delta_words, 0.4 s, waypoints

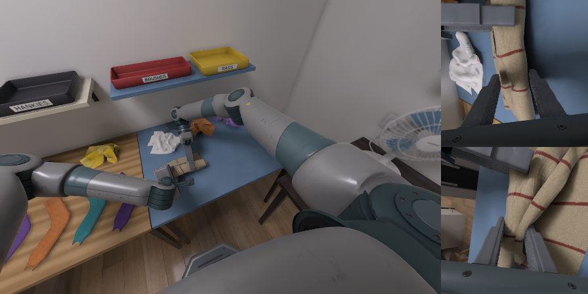R -142 617 403, 19 70 -69, -34 71 62, 32. L -222 610 357, -18 70 69, 34 71 -62, 48. Base. Head -23 49. Camera 650, 0 76 65, 100 0 0

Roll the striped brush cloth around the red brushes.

R right 0 tipaway 0 close 6 L right 9 up 17 near 16 tipaway 0 open 8
